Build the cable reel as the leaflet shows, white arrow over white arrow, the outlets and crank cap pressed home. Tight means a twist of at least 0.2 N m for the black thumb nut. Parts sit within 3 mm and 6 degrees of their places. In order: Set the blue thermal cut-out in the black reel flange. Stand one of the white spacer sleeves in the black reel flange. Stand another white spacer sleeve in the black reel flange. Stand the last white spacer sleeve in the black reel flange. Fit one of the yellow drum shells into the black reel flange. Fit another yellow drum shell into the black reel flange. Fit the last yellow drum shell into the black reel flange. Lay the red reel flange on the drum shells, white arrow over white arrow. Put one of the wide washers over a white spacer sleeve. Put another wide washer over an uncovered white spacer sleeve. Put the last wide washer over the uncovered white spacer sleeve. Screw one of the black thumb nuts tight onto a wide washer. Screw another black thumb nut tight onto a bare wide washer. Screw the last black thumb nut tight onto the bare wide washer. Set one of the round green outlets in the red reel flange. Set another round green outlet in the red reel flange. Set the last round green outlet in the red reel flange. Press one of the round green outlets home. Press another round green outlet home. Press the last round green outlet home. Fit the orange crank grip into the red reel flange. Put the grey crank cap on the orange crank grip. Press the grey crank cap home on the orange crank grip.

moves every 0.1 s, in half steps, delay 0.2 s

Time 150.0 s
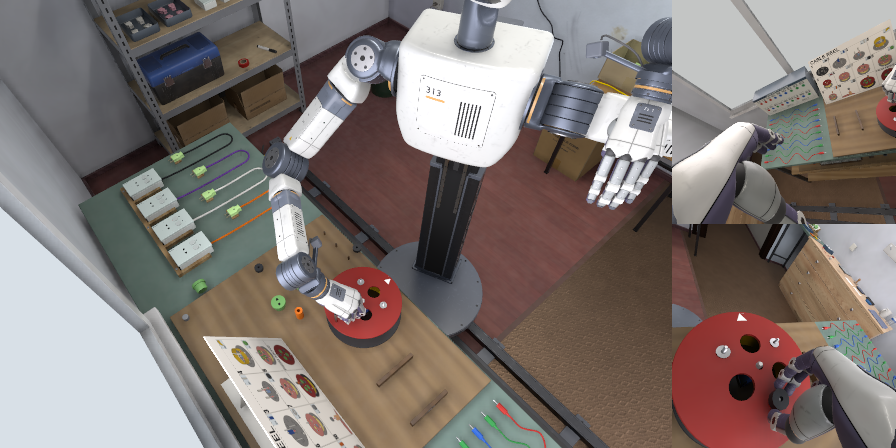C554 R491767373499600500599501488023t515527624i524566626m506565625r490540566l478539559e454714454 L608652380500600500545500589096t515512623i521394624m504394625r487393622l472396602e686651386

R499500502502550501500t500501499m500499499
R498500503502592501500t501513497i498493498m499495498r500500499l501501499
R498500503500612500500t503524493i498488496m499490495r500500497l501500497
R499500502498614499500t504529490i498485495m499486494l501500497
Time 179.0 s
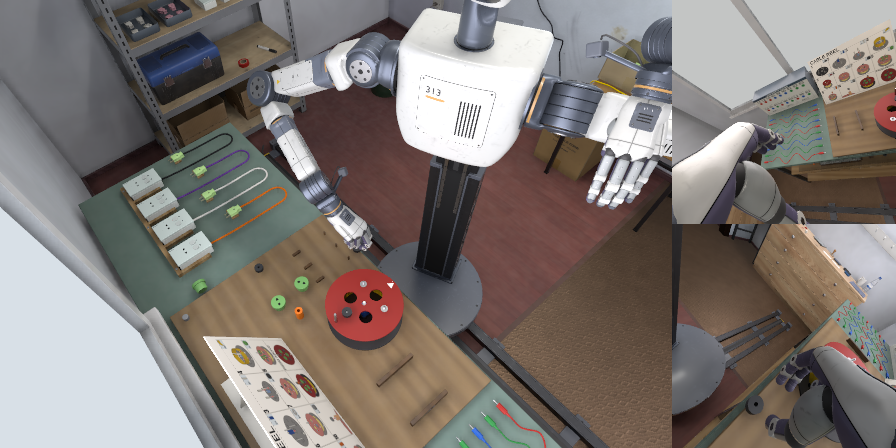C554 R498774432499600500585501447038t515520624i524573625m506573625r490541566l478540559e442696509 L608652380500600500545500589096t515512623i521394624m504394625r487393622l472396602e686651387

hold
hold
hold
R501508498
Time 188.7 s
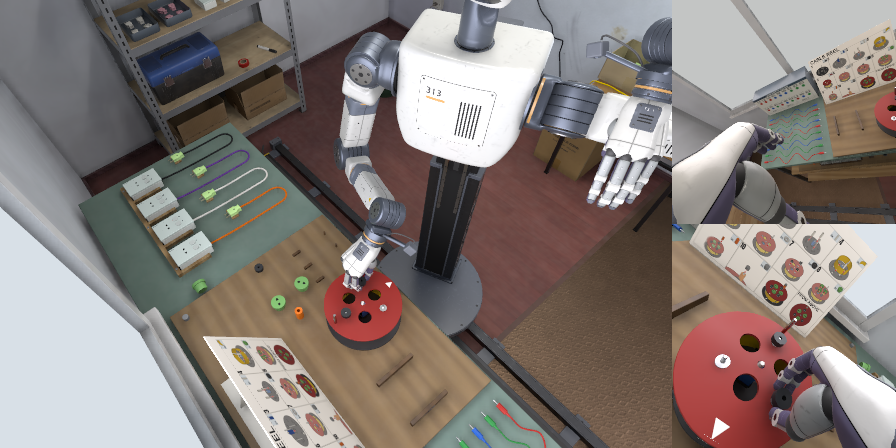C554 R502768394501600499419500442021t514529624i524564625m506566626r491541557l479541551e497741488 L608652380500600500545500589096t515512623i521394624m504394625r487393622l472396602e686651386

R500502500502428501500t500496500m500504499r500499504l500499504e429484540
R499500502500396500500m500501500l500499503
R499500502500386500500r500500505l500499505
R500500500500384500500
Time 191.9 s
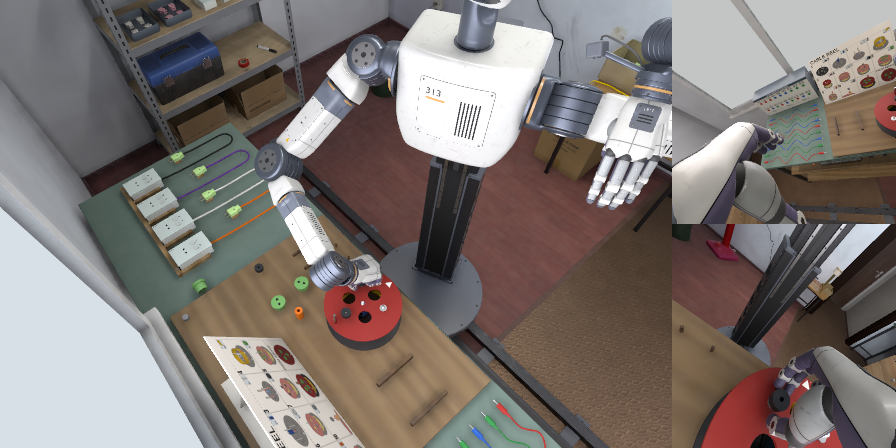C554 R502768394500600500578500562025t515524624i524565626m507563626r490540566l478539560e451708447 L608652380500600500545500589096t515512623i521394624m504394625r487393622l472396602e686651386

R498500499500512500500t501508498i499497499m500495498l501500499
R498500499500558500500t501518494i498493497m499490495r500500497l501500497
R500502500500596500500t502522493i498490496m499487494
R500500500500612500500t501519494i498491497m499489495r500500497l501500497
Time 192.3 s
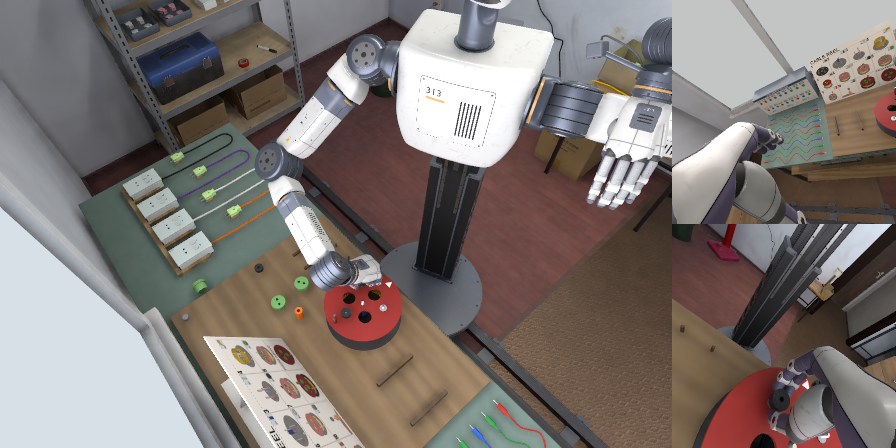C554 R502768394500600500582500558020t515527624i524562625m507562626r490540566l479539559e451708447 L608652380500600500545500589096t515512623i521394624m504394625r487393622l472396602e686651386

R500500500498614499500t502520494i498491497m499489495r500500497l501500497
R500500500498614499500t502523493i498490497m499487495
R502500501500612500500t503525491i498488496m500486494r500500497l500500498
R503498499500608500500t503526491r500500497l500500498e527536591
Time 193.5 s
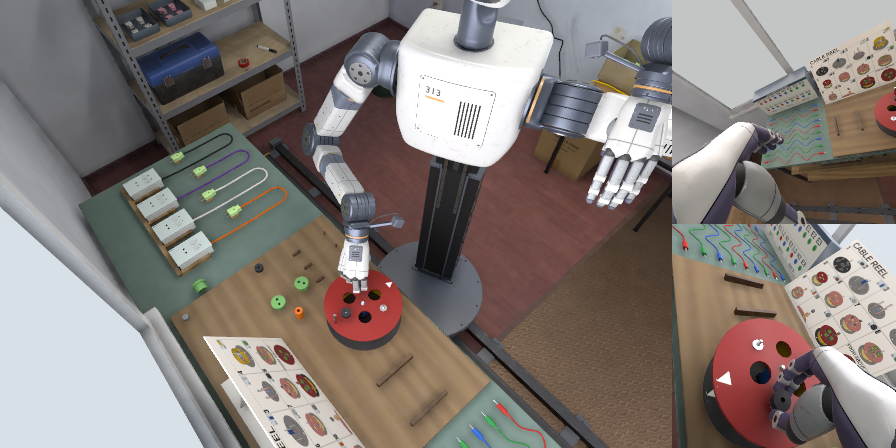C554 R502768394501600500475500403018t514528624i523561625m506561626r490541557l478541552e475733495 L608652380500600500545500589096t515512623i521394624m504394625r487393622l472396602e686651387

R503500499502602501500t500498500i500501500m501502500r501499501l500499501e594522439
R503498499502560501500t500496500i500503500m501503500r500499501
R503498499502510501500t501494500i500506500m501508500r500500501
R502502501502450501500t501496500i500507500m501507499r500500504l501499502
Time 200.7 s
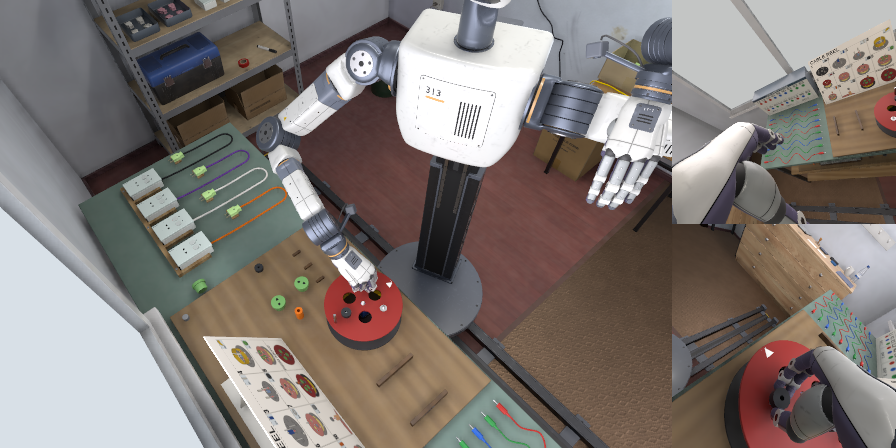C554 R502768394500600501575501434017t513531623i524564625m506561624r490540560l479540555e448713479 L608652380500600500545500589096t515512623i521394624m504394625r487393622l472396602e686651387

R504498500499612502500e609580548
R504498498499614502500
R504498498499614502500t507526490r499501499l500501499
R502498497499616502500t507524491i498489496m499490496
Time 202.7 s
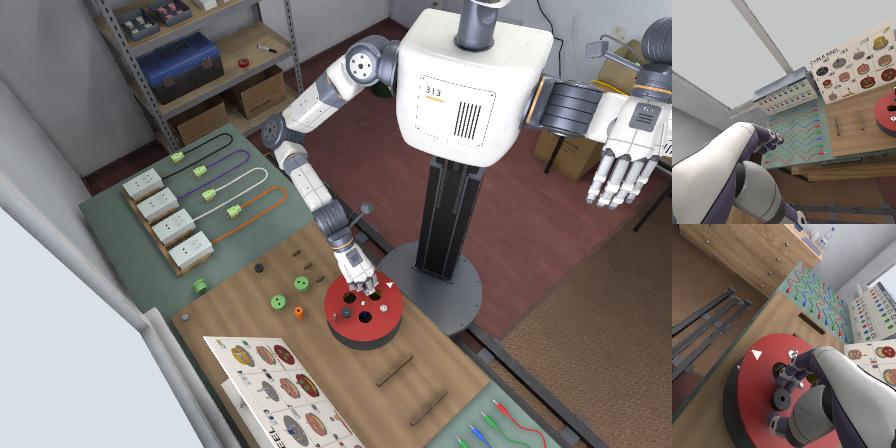C554 R502768394499600501567501426031t515523624i523569625m506570626r490540566l478540558e450716485 L608652380500600500545500589096t515512623i521394624m504394625r487393622l472396602e686651386

R504498498499384497500
R501498498499384497500
R501498498501386498500t500504501i500497501m500494500
R501500498502384501500
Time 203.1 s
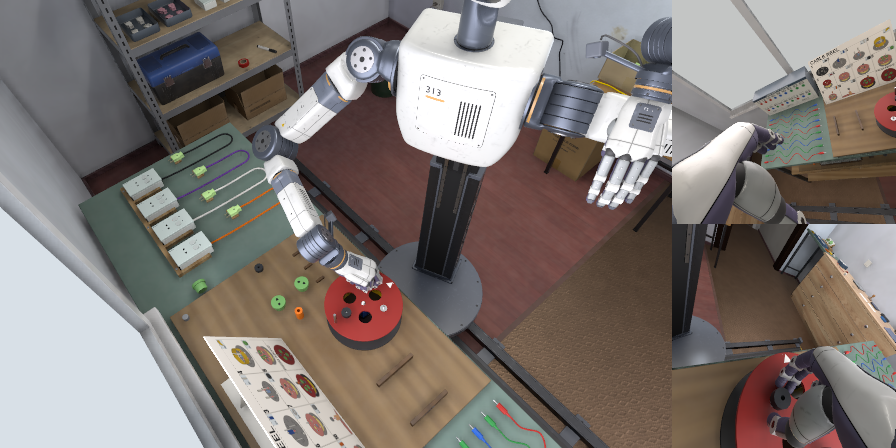C554 R502768394500600500600500497031t515523624i523569625m506570626r490540566l478539559e447711468 L608652380500600500545500589096t515512623i521394624m504394625r487393622l472396602e686651387

R503500499502408501500t500505500i500496500m500494499
R500498500502452501500t500506500i500494500m500499500
R499498502502484501500t500506500i500494500
R499500502500496500500t500501500i500498500m500499500
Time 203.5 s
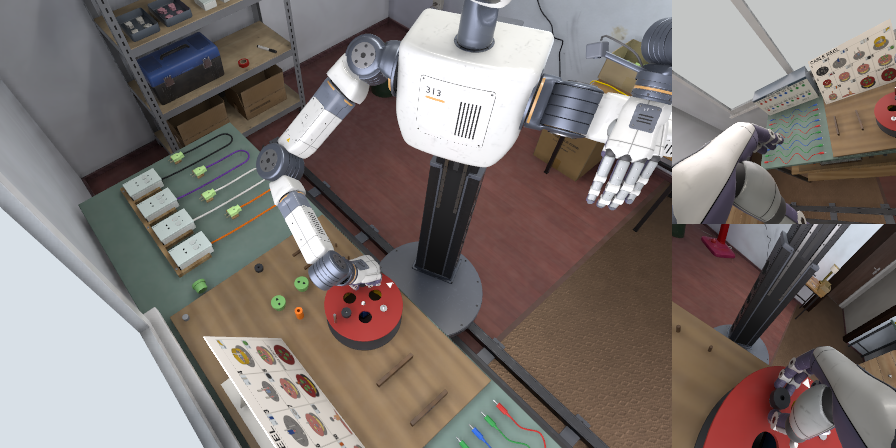C554 R502768393500600500578500563022t515528625i523566626m506564625r490540566l478539559e452709448 L608652380500600500545500589096t515512623i521394624m504394625r487393622l472396602e686651387

Rt502510496i499494497m500493497r500500499l501500499
Rt503521492i498489496m500489495r500500497l501500497
Rt504528489i498486495m500486494
R500498500500526500500r500500497l501500497
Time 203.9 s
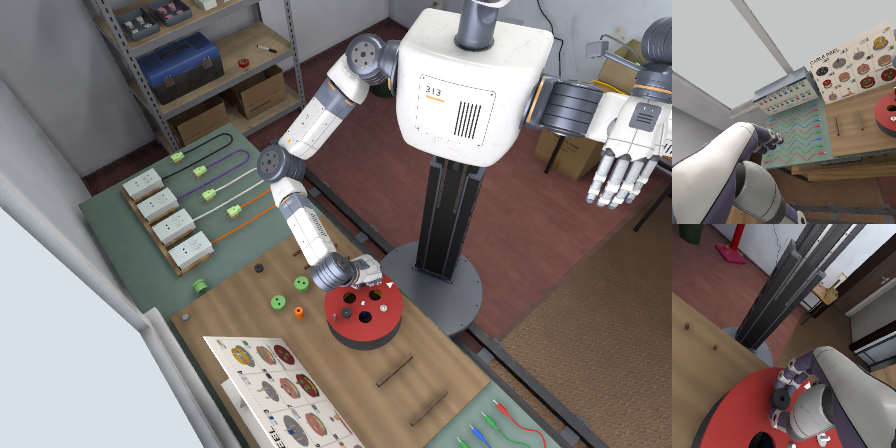C554 R502768394500600500575500566019t514530624i524564625m506563625r490540565l479539559e453709446 L608652380500600500545500589096t515512623i521394624m504394625r487393622l472396602e686651387

R499498502500570500500i498485495r500500497
R499498502500602500500l500501498
R499498502500612500500i498486495r500500497l500500498
R499500502500616500500e475502603
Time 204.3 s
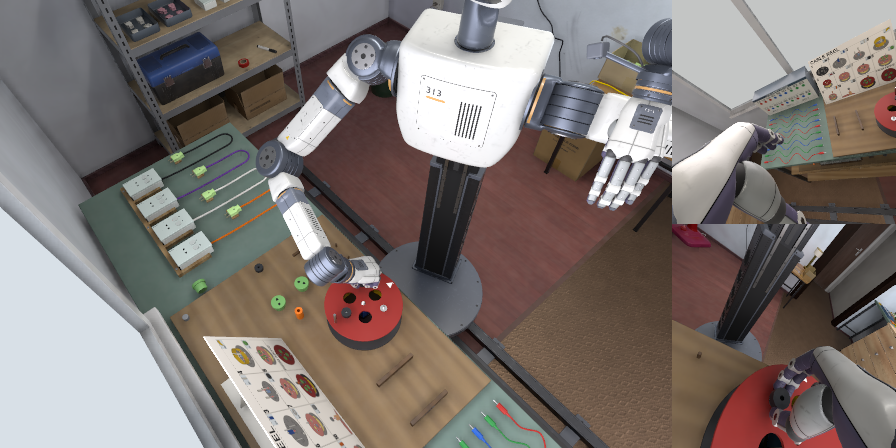C554 R502768394500600500592500538017t514531624i524564625m507562625r490540561l479539555e451710452 L608652380500600500545500589096t515512623i521394624m504394625r487393622l472396602e686651387

R499500502500616500500r500501497l500501498
R500498500498612499500e499512594
R502498501497610501500e527536591
R502498501497610501500t506527489r500501499l500501499
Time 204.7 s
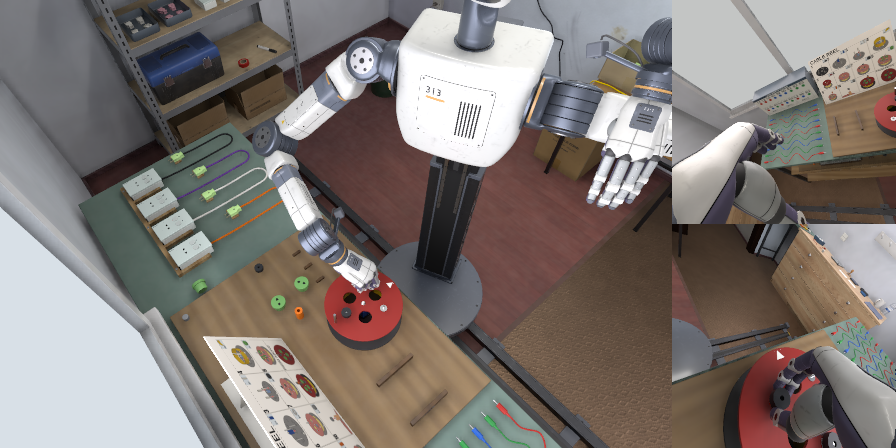C554 R502768394500600501591501458017t514531624i524563625m507562625r490540558l479540553e446711472 L608652380500600500545500589096t515512623i521394624m504394625r487393622l472396602e686651387

R503498499497608501500e568560568
R503498499500610500500
R503498499500614500500r499501499
R502498497499616502500
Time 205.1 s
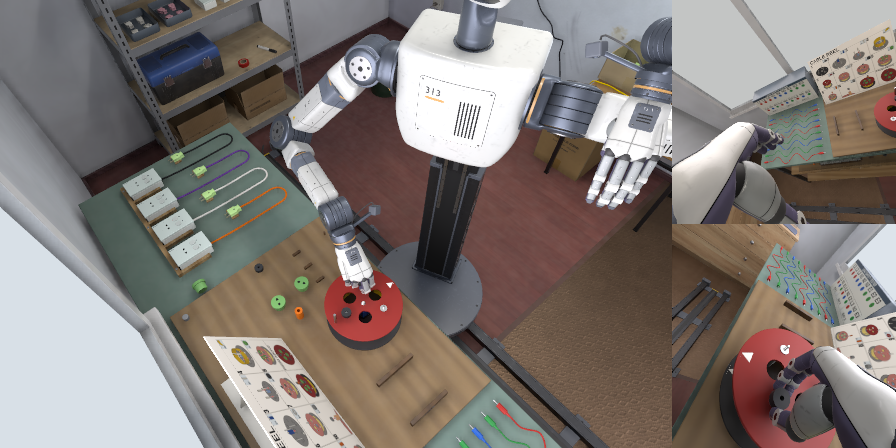C554 R502768394500600501534500406017t514531624i524563625m507562625r490541557l478541551e455720489 L608652380500600500545500589096t515512623i521394624m504394625r487393622l472396602e686651386

R502498497499616502500
R501498498499616502500t503517495i498492498m499493497
R501498498501616503500t501503500i500499500m500499500e638540451
R501498498501600503500t500499500i500502500m500502500e595522440
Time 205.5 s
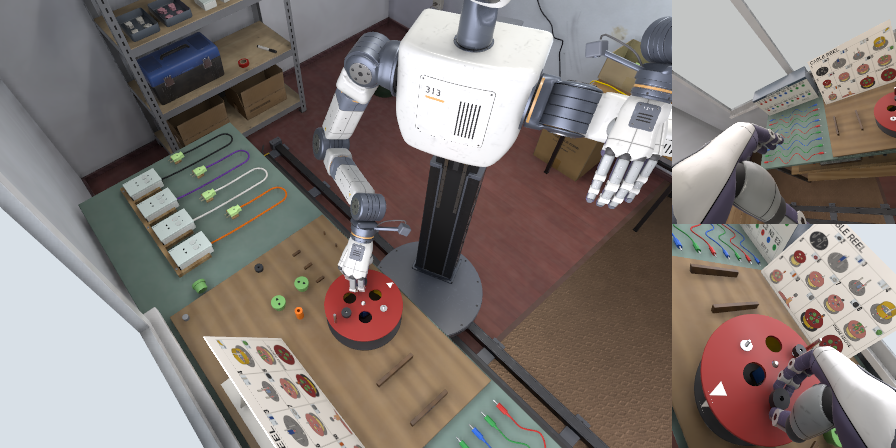C554 R502768394501600500454501411017t515530624i524563625m507561625r490542556l478541551e482736494 L608651380500600500545500589096t515512623i521394624m504394625r487393622l472396602e686651386

R500498496501558503500t500497500i500504500m500504500
R499498497500506500500t501495500i500507500m500507500r500499502l500499501
R500500500500446500500i500504500l500499504
R499500502502404501500t502497500i500502500r500499506l500499503
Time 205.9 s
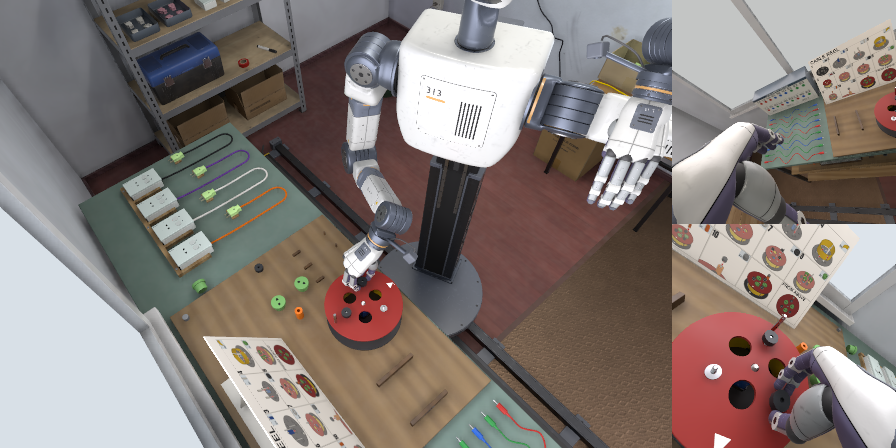C554 R502768394500600500414500450025t513526625i524566625m507565625r490542556l478541551e503742485 L608652380500600500545500589096t515512623i521394624m504394625r487393622l472396602e686651386

R499500502500386500500t501500500r500499504l501499506
R500498500500384500500
R503498499500384500500r500500502l501499503
R503500499501384498500r500500502
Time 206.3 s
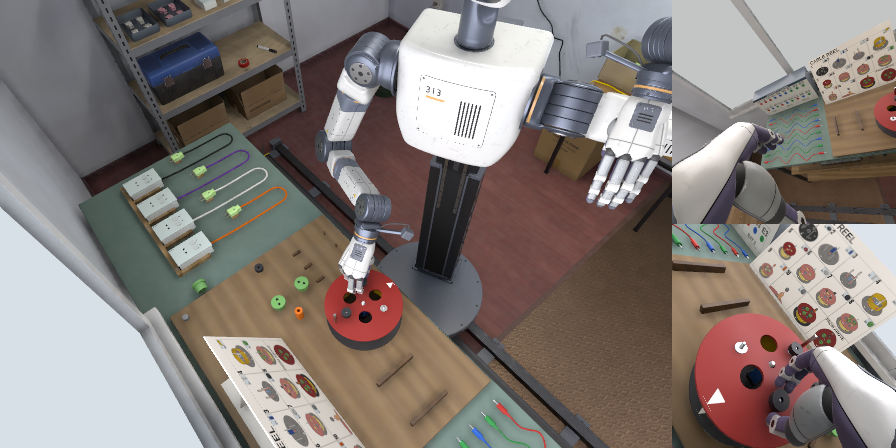C554 R502768394500600500464500407032t515523625i524570625m507570625r490540562l478540557e484737492 L608652380500600500545500589096t515512623i521394624m504394625r487393622l472396602e686651387

R500500500499384497500r500500502l500500501
R497498501499386497500r500500502
R496498500499392497500r500500502e431436437
R497500498501394498500
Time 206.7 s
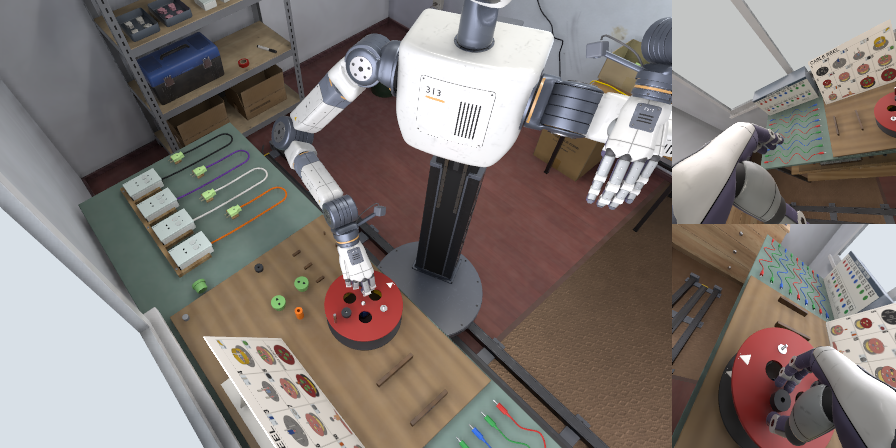C554 R502768394499600500545501411031t515524625i524570625m507570625r490540564l478539559e456721489 L608652380500600500545500589096t515512623i521394624m504394625r487393622l472396602e686651386

R501500498501392498500
R503498499501386498500
R503498499501384498500
R501498498501382498500t500506500i500495500m500495500
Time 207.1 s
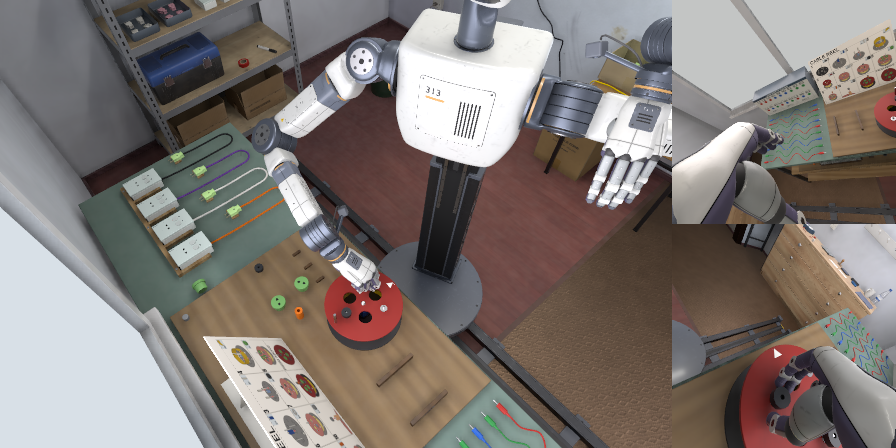C554 R502768394499600500595501468031t515524625i524570625m507570625r490540566l478539559e446711474 L608652380500600500545500589096t515512623i521394624m504394625r487393622l472396602e686651386

R501500498501384498500
R501500498501394498500t500505500i500495500m500495500
R500498500502432501500t500505500i500495500m500495500
R500498500502482501500t500506498i499497499m499497499
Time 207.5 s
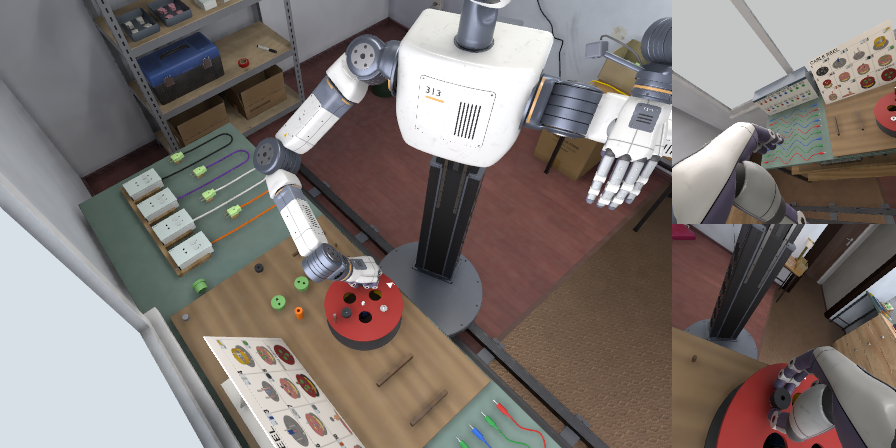C554 R502768394500600499588500548022t515528625i524566625m507566625r490540566l478539559e450709454 L608652380500600500545500589096t515512623i521394624m504394625r487393622l472396602e686651386

R499500502500544500500t501516495i498491497m499493497r500501498l501500498
R499500502500590500500t502525490i498487495m499489494r500500497
R499498502500612500500t503527489i498486495m500488494r500500497l501500497
R499498502500616500500i498485495m500488495r500500497
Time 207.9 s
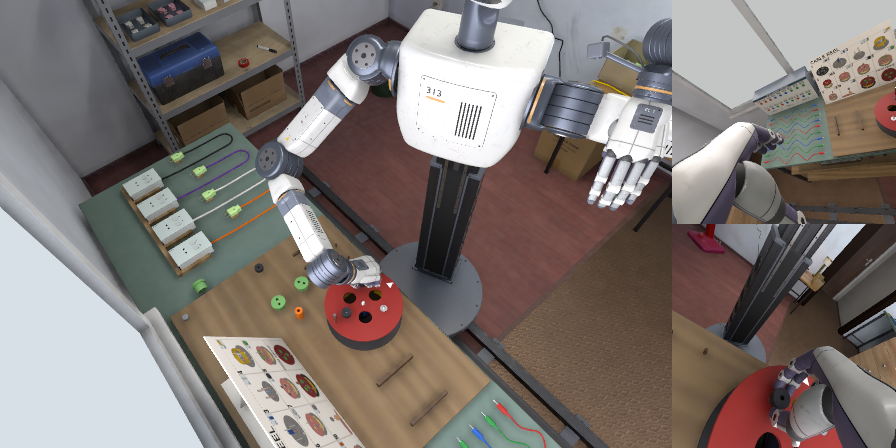C554 R502768394500600500589500546018t514531624i524564625m506563625r490540564l479539558e451709450 L608652380500600500545500589096t515512623i521394624m504394625r487393622l472396602e686651386

R502498501500616500500t505526490r500500497l501500498
R502498501498614499500m499487495r500500497l500500498
R502498501498614499500t506526490r500500497l500500498e516524593
R503498499498610499500e540544585
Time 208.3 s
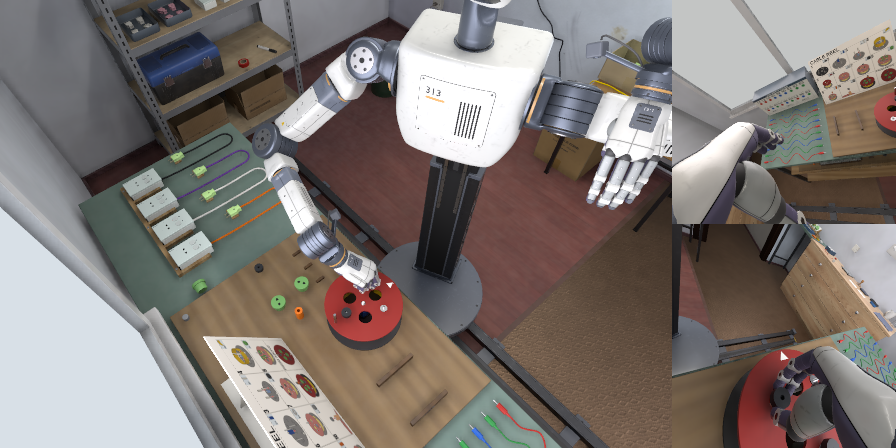C554 R502768394499600501594501466017t513532624i525564625m507563625r490540561l479539555e446711470 L608652380500600500545500589096t515512623i521394624m504394625r487393622l472396602e686651386

R503498499497610501500r500501498l500501498
R503498499497606501500
R501496498498586499500
R501496498500560500500r500501499l500501498
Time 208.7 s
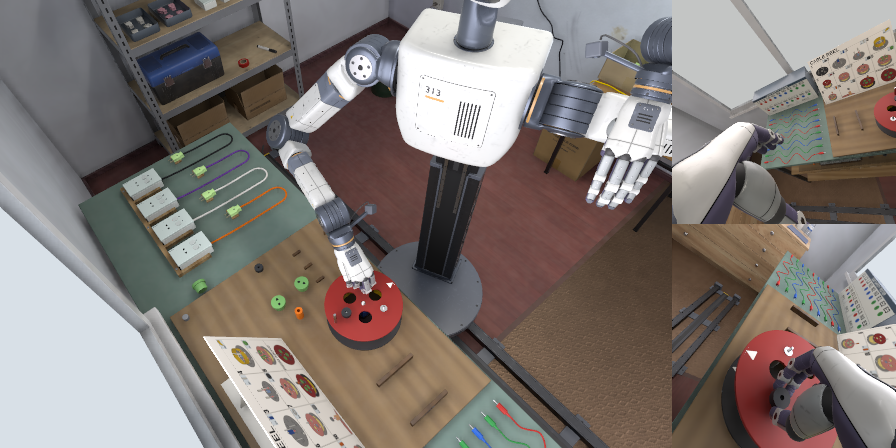C554 R502768394500600501541501409017t514531624i524564625m506563625r490540558l478540553e453718487 L608652380500600500545500589096t515512623i521394624m504394625r487393622l472396602e686651387

R500498496499544502500
R500498496499540502500
R501496498499538502500t505527489m500489495r499501499l500501500
R502498497500542500500
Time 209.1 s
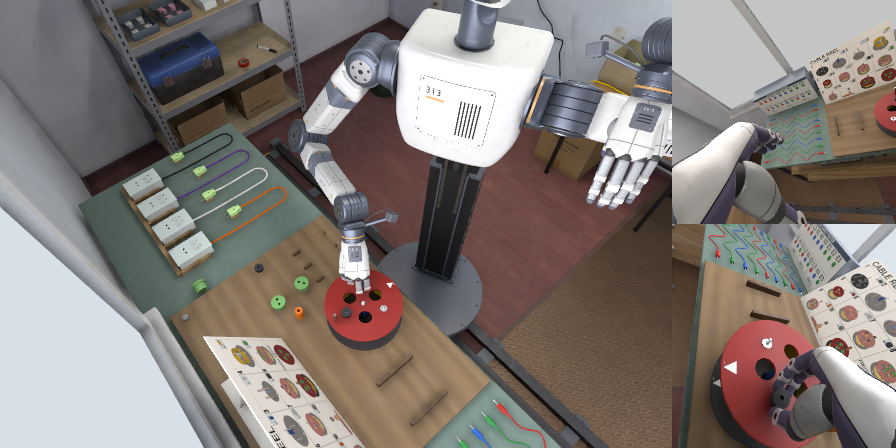C554 R502768394501600500500500400017t515531624i524564625m506562625r490542557l478541551e466728493 L608652380500600500545500589096t515512623i521394624m504394625r487393622l472396602e686651386

R500498496500566500500
R500498496500594500500t504522492i498488496m499492496r500501499
R502498497499612502500t501509498i499496499m500497499r501500500e646548461
R502498497501612503500t500499500i500501500m500501500r500499500e613532442
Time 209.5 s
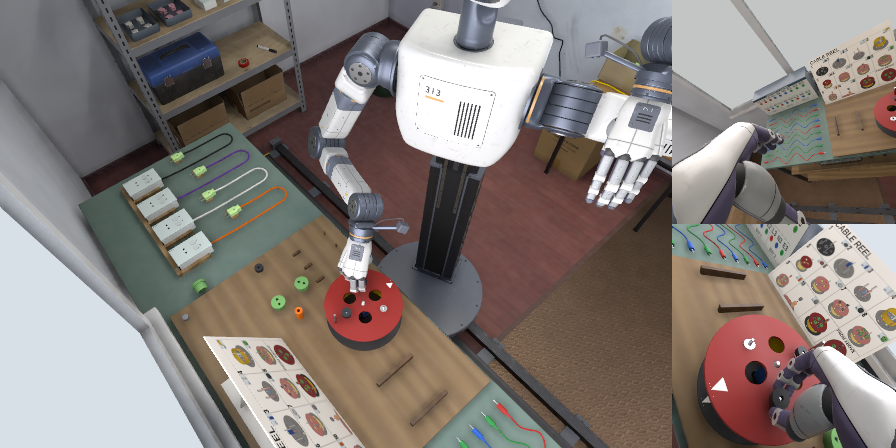C554 R502768394501600500460501408017t515530624i524563625m507562625r490542556l478542551e479735494 L608652380500600500545500589096t515512623i521394624m504394625r487393622l472396602e686651386

R501498498501576503500t500498500i500504500m500503500
R499498497500528500500t501496500i500505500m500504500
R500500500500466500500t502495500i500505500m500506500r500498502l501498502
R500500500500416500500r500499506l500499503
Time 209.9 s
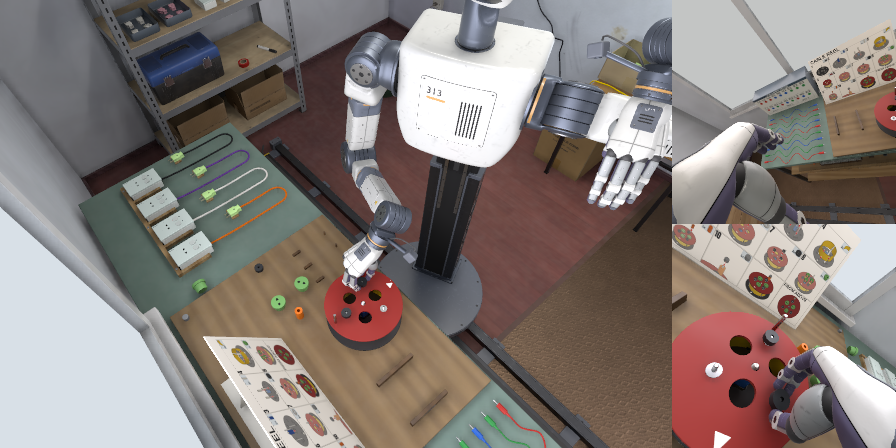C554 R502768394500600500414500450023t513527624i525566625m506564625r490542556l478542551e502742485 L608652380500600500545500589096t515512623i521394624m504394625r487393622l472396602e686651386

R499500502500392500500t501498500i499501500l500499504
R500498500500384500500r500500503
R501500498500384500500t500501500r500500502l501498504
R501500498500386500500r500500502
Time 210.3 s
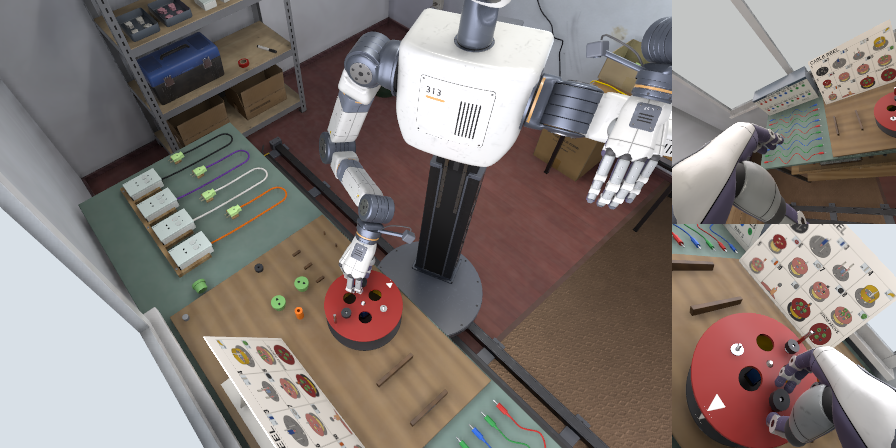C554 R502768394500600500456500410032t515523624i524570625m507570625r490540562l478541555e487738491 L608652380500600500545500589096t515512623i521394624m504394625r487393622l472396602e686651387

R500500500501388498500r500500502l501499503
R499498502499390497500r500500502
R497498501499390497500r500500502
R497500501499394497500l500500501
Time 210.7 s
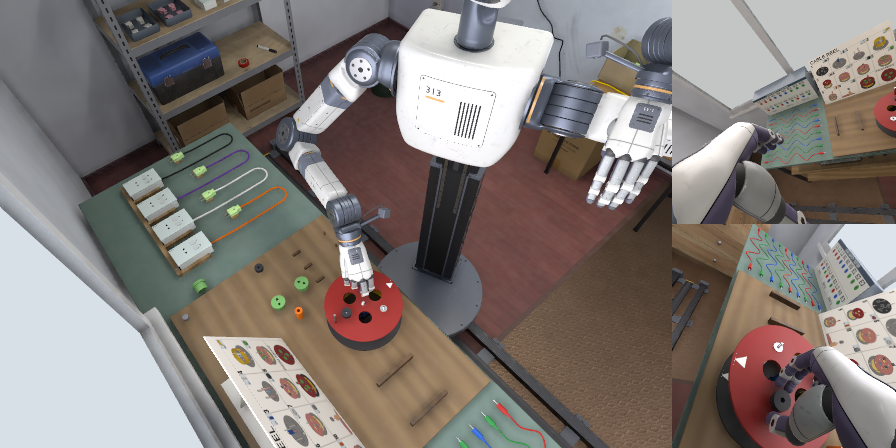C554 R502768394499600501536501407031t515524624i524570625m507570625r490540564l479539559e459723490 L608652380500600500545500589096t515512623i521394624m504394625r487393622l472396602e686651386

R498500499501392498500e473468423
R500500500501390498500
R503498499501384498500
R501498498501384498500t500501500m500499500
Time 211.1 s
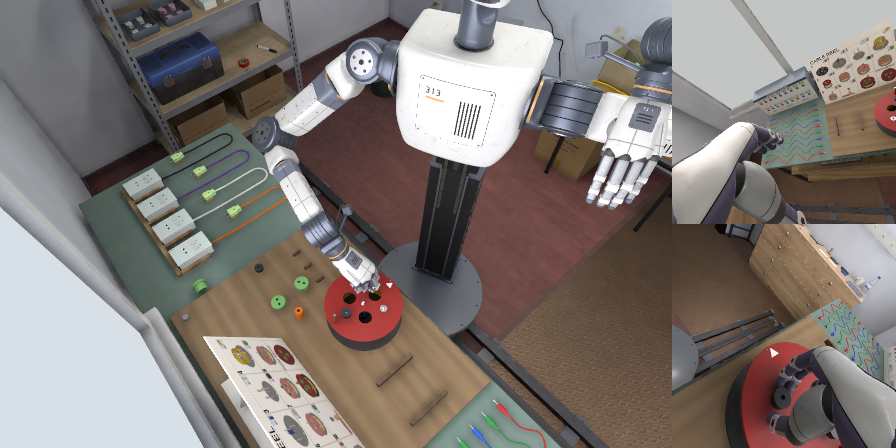C554 R502768394499600500591501459031t515524624i524570625m507570625r490540566l479539560e446711477 L608652380500600500545500589096t515512623i521394624m504394625r487393622l472396602e686651386

R501498498501384498500t500505500i500496500m500495500
R501498498501384498500
R500498500503412499500t500505500i500495500m500495500
R500498500502454501500t499500500i500495500m500495500
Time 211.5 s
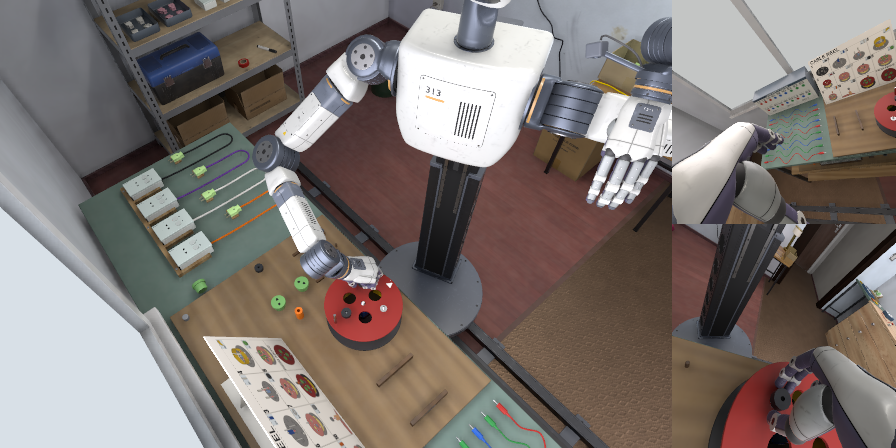C554 R502768394500600499592501540025t515527624i524567625m507567625r490540566l478539560e449709456 L608652380500600500545500589096t515512623i521394624m504394625r487393622l472396602e686651386

Ri500495500m499500500
Rt500508498i499497499m500498499
Rt502519494i499494497m500493497r500500497l501501498
Rt503526491i498490496m500490495
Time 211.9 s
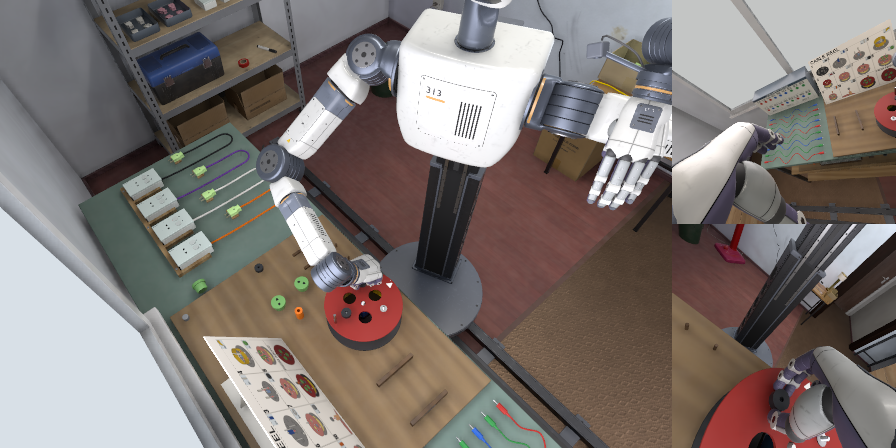C554 R502768394500600500576500565022t515527625i524564626m506564625r490540566l478539560e452708446 L608652380500600500545500589096t515512623i521394624m504394625r487393622l472396602e686651386

Rt503521493i499490497m499491496r500500497l501500497
R502500501500528500500t503523491i499488496m499489495r500500497l501500497
R502500501500572500500t503524491
R501500503500604500500t503525491i498487496m500489496r500500497l500500498
